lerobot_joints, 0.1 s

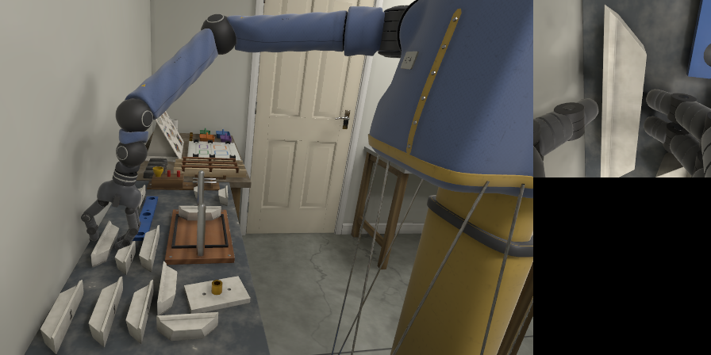R joints 88 29 -122 85 -48 -13 -33, 891 -197 36, 28 -1 -96, -96 2 -28, 48, tips 0 -36 176, 15 34 178, -15 34 178. Torso joints 895. Camera 671 725 551, -22 -92 -33, -97 20 9
{"j1.pos": 87.5, "j2.pos": 29.1, "j3.pos": -121.8, "j4.pos": 84.9, "j5.pos": -48.3, "j6.pos": -13.2, "j7.pos": -33.2, "grip.pos": 31, "thumb_x.pos": 0.0, "thumb_y.pos": -36.0, "thumb_z.pos": 176.4, "index_x.pos": 15.2, "index_y.pos": 34.0, "index_z.pos": 178.4, "middle_x.pos": -15.2, "middle_y.pos": 34.4, "middle_z.pos": 178.3, "t1.pos": 895.4}

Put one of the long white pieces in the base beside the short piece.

{"j1.pos": 87.5, "j2.pos": 29.1, "j3.pos": -121.8, "j4.pos": 84.9, "j5.pos": -48.3, "j6.pos": -13.2, "j7.pos": -33.1, "grip.pos": 25, "thumb_x.pos": 0.0, "thumb_y.pos": -31.0, "thumb_z.pos": 176.4, "index_x.pos": 15.2, "index_y.pos": 28.0, "index_z.pos": 178.4, "middle_x.pos": -15.2, "middle_y.pos": 29.4, "middle_z.pos": 178.3, "t1.pos": 895.4}
